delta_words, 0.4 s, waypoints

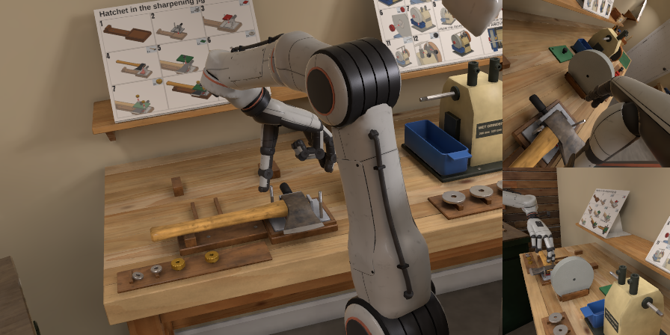R 38 596 1145, 5 99 -10, 88 0 47, 136, tips 21 -16 175, 33 148 177, 9 142 178, -14 57 94, -31 55 85. Base. Camera 743, -5 45 89, 99 10 0

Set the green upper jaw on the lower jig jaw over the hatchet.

R right 5 up 1 away 26 ccw 2 close 18t500513501i500486501m500493500r500500499l500500500 B500500500
